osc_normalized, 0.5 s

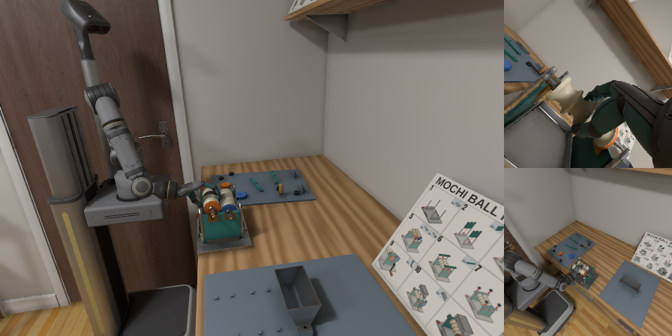R 364 -250 942, 62 1 -78, 78 8 62, 43, tips 13 11 104, 20 67 105, 6 67 105. Base. Camera 405 -1125 1391, 11 92 -37, 99 -13 -5

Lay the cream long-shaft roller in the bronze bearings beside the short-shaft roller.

[-0.002, 0.012, -0.050, 0.036, 0.009, -0.002, 0.30, 0.000, 0.000, 0.000, 0.000, 0.000, 0.000, 0.000, 0.000, 0.000, 0.000, 0.000, 0.000]
